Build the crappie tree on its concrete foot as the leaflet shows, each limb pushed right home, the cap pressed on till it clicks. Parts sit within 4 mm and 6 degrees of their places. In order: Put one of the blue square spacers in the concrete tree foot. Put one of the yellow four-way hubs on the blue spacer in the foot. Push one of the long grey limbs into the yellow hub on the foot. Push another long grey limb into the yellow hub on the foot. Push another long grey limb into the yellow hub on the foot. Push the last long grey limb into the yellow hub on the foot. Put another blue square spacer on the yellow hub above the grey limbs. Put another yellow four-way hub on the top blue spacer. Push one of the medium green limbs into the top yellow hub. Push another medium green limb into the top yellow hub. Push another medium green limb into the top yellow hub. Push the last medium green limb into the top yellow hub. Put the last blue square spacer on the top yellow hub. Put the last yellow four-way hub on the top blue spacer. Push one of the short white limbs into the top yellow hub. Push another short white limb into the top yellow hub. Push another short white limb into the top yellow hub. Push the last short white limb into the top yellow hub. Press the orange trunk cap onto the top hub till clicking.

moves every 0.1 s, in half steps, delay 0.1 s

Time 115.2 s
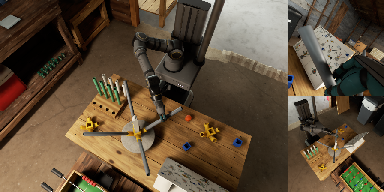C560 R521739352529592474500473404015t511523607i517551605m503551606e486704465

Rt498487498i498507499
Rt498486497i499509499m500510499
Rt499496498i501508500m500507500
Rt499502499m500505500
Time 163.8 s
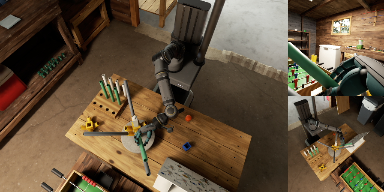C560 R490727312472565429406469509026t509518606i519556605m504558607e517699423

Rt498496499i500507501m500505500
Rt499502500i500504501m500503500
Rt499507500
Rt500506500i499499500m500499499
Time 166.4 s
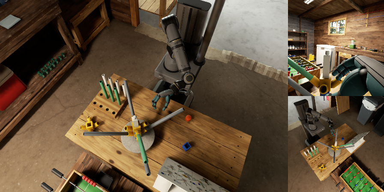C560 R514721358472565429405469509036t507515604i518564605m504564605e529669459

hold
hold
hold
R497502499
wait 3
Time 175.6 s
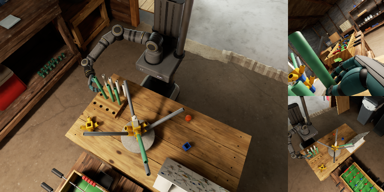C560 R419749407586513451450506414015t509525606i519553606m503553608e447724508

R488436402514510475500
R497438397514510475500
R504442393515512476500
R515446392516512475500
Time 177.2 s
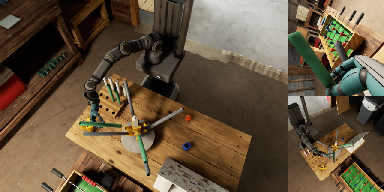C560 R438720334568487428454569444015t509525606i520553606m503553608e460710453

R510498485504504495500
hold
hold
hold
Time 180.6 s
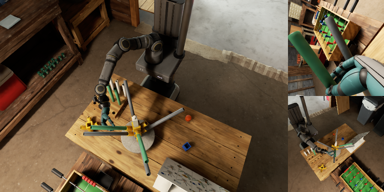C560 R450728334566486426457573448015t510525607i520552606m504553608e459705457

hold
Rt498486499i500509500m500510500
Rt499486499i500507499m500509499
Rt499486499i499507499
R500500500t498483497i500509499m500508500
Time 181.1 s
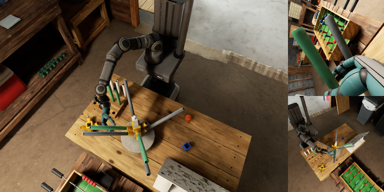C560 R451728334566486426457573448031t509516606i520558605m504560607e459705457

Rt498491499i501507501m500503501
Rt499498499i501504501m500501500
Rt500505500i499500501m500499499
Rt501508500
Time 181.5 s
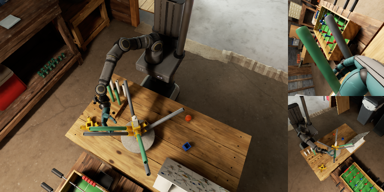C560 R451729334566486426457573448045t507507605i520566605m504564607e459705457

Ri498499500m500500499
Rt501504500m500501499
Rt500503500
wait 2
R484502517e488504516
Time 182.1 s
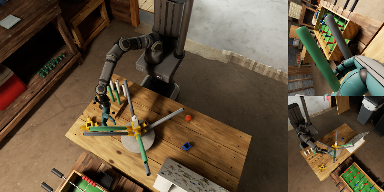C560 R451729334566486426457573448038t508514605i518564606m504564606e459705457

R467506536e479504529
R454510554496496505500e471510543
R452510562491490509500e468516547
R449514575485482515500
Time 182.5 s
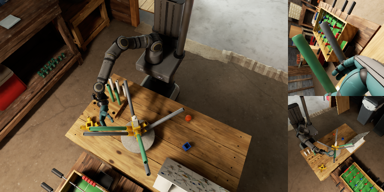C560 R447729338566486426457573448037t508515605i518564606m504564606e456706461

R444518587481478519500
R442524595479476525500
R442526599477474526500
R445530600476474527500
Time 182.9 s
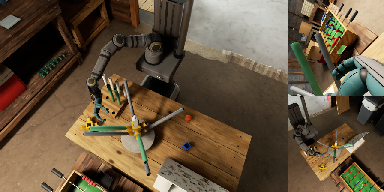C560 R437733355576488436455562435037t508515605i518564606m504565606e450711471

R447536601476476527500
R454540600477476528500
R458544600477476528500
R466550598477476528500
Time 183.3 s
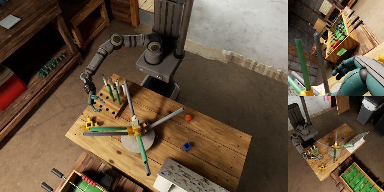C560 R429738371585493448457546422037t508515605i518564606m504565606e446719480

R472556597477478528500
R480562595476478527500
R487566593476478527500
R494572590476476527500
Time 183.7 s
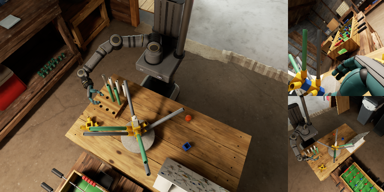C560 R423749391592503462462524410037t508515605i518564606m504565606e444726487

R502572585476478527500
R515566567480480522500
R526554548484486517500
R536538521492490511500e501518527
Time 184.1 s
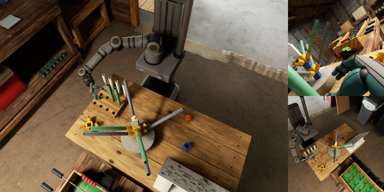C560 R423762407595514473472505404037t508515605i518564606m504565606e444734492

R545522503
R548512492
R544506490500500500500
R529504491
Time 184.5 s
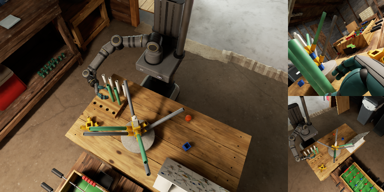C560 R430767409596517476476500403037t508515605i518564606m504565606e445736497

hold
R504500498
hold
hold
hold
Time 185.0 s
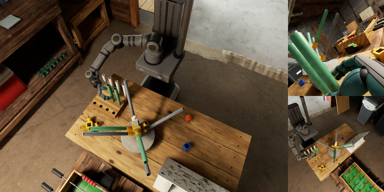C560 R434768408596517476476500403037t508515605i518564606m504565606e445735499

hold
R501500497
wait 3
Rt502509500i500494500m500494500
Rt502516500i501493501m499492502
Rt502516500i501490500m499491501
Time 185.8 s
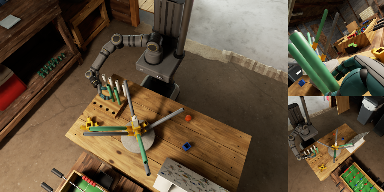C560 R434768408596517476476500403030t509519605i518562606m504562606e445735499

Rt501512499i500489498m500490499
Rt501509499i499487497m501488497
Rt503516496i499486496m501487496
Rt504522493i499487496m501487495
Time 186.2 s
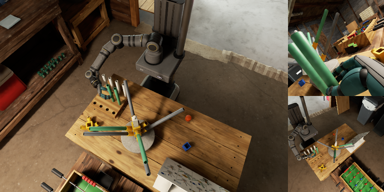C560 R434768408596517476476500403016t510526606i519555606m503555607e445735499

Rt504525493i499487496m501486495
Ri498487496m501486494
Rm500486494
hold
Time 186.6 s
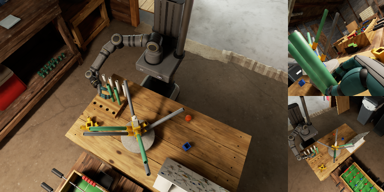C560 R434768408596517476476500403015t510524606i518551605m504552607e445735499

hold
R500482500
R500464500
R500448500
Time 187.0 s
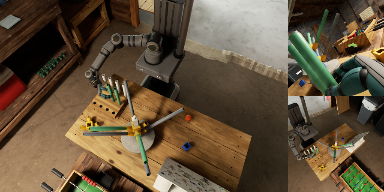C560 R434767408596517476476500403015t510524607i517551606m503552607e445735499

R500442500
R500446500
R500454500
R499472498
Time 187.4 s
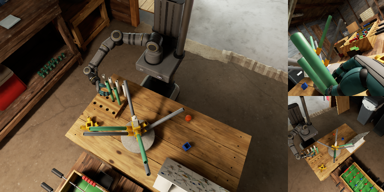C560 R434757408595517476476500403015t510524607i517551606m503551607e445729501

R499486498
hold
hold
hold
R497482486507500505500
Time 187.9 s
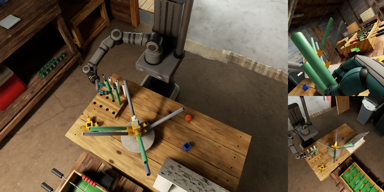C560 R434754408596517476476500403015t510524607i517551606m503551607e445728501

R494464467516502509500
R497438447523506517500
R505422434527510524500
R522410427521514532500
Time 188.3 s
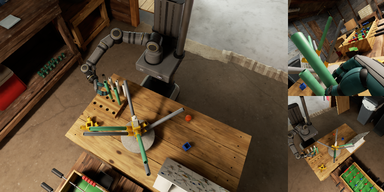C560 R433749403594524477475506403015t510524607i517551606m503551607e445721497

R542406425514516534500
R562410430503518535500e538408502
R577416436494520535500e542414514
R590424443488520536500e546422523
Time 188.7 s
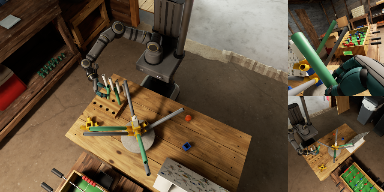C560 R438736391587542473466511407015t510524607i517551606m503551607e450704493

R599432447482520535500
R604440453479520532500
R604448458473520530500
R606456461472518529500
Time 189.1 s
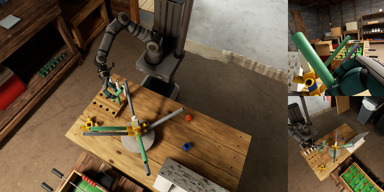C560 R456722379569558457452492412015t511524607i517551606m503551606e459690497

R604462462469518528500
R605468464468518524500
R606474466465518523500
R606480468464518522500
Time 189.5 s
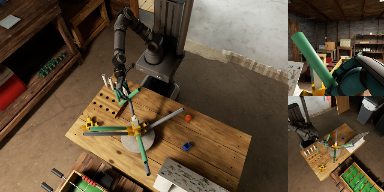C560 R474715371553560440446468422015t511524607i517551606m503551606e465684498

R605486467464518522500
R605492467463518520500
R604498465462518518500
R602504466462518514500
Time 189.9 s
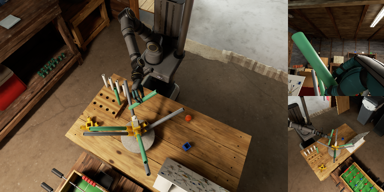C560 R493712365537551422445445437015t511524607i517551606m503551606e468681489

R597510466460518510500
R593520466461518507500
R586528465462516505500
R572532468467514502500
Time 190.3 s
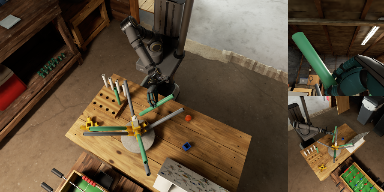C560 R510713358525533409444428459015t511524607i517551606m503551606e473681469

R552530474475510500500
R531520486486506499500
hold
hold
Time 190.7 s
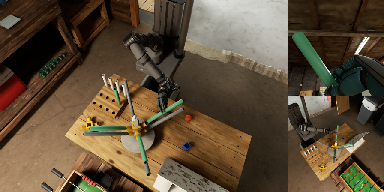C560 R521718352518518403442422475015t511524607i517551606m503551606e477691450

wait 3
R498498501
hold
R496498502
hold
hold
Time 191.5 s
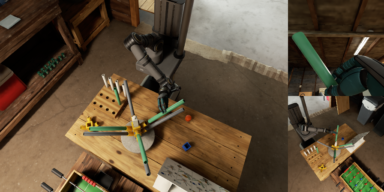C560 R521718352518517403442422476015t511524607i517551606m503551606e477691450

hold
R492502498498500501500
R485508497497500504500
R482510496
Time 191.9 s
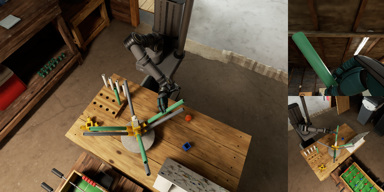C560 R520718352518517403442422476015t511524607i517551606m503551606e477691450

R485510497
R489508497
R489506497
R489506497
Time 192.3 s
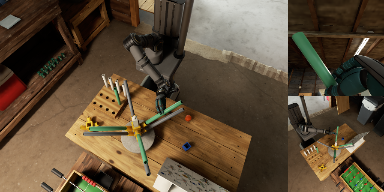C560 R518720352517516403443421477015t511524607i517551606m503551606e476692450

R488506499
R491504500
hold
hold
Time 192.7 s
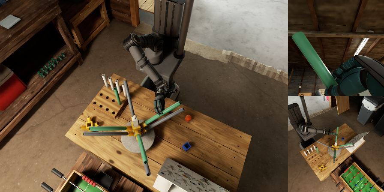C560 R516721351517516403443421477015t511524607i517551606m503551606e476693450

hold
R492506498e492508498
R485512497
R478518496
R477520494
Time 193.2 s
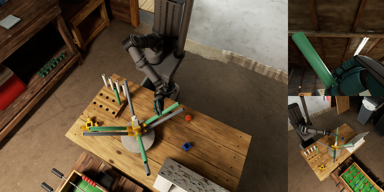C560 R515723351517516403443421477015t511524607i517551606m503551606e475694449

R479518495
R482514496
R485512497
R487510498
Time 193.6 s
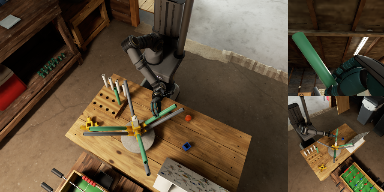C560 R511726350517516403443421477015t511524607i517551606m503551606e473695449

hold
hold
R496500500
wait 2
Rt497487499i500509500m500510500
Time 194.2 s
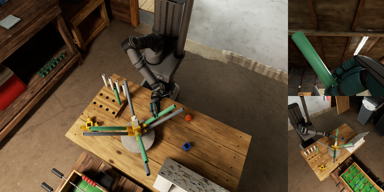C560 R511727350517516403443421477015t512524607i517551606m503551606e473696449

Ri499507500m500508499
Rt498487498i498507499
Rt499484497i499510499m500510500
Rt499489498i501507500m500506501
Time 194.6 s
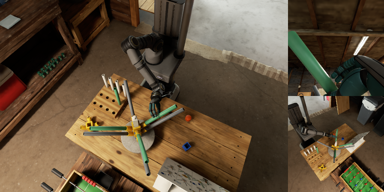C560 R510727350517516403443421477034t509512606i516558605m503558605e473696449

Rt499498499m500504500
Rt499507500i501501501
Rt500509500
Rt500507500m501501500
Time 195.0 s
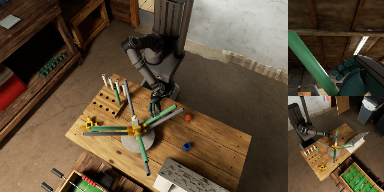C560 R510727350517516403443421477045t508507604i517565605m503564606e473696449

Rt500505500
hold
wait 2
R493496524t501501500
R488490550t502502500
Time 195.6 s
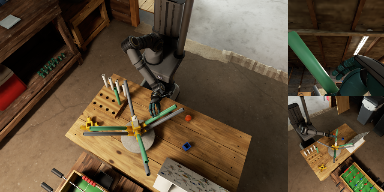C560 R510727350517516403443421477037t508514604i517564606m504564606e473696449

R477480571494500501500t501501500
R466470580488498502500
R451460586480496504500t499500500
R437450590475494504500e484458581
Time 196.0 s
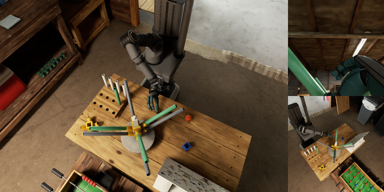C560 R507724360518513402444420479036t510515604i517564606m504564606e471690456

R427446592472492503500e490458592
R421442590474490503500e502456597
R414444585477488503500e516454598
R408444579481484503500e528456594
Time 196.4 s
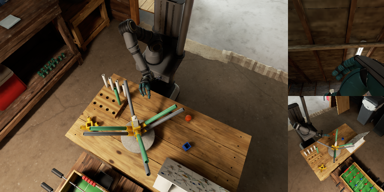C560 R495714377522499402447416489036t509515604i517564606m504564606e470682472

R403446573486480503500
R396448565489476501500
R390452557494472501500
R382456547500470500500
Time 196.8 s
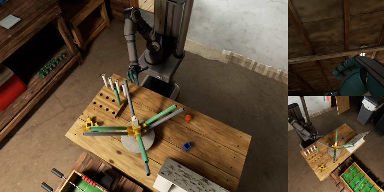C560 R479704391533491406449414491036t509515604i517564606m504564606e476675488

R378464538509466500500
R377474530515464499500
R385490519523464497500
R398502509529466498500
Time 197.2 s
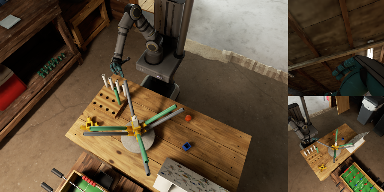C560 R459697399552494415453415478036t509515604i517564606m504564606e476675495

R412516502533468498500
R424526498536472499500
R436538496538476498500
R447546494540478499500
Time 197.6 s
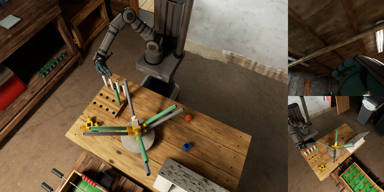C560 R442700400569508428459422453036t509515604i517564606m504564606e467681495

R458554493542480498500
R465560494542482498500
R475568495543484500500
R482574496544486501500
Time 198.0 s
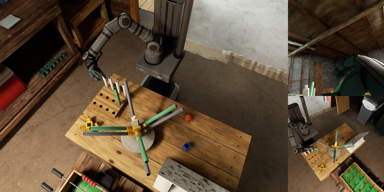C560 R435708400577522440465435432036t509515604i517564606m504564606e461687490

R490582498544488501500
R497588499544492501500
R504592503545494503500e492512481
R510596506546494505500
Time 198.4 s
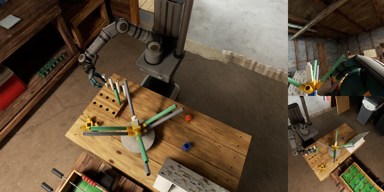C560 R432725400582537456472459413036t509515604i517564606m504564606e458691485

R516602509548496504500
R522604511545498503500
R526600511540498503500
R532588508534500504500
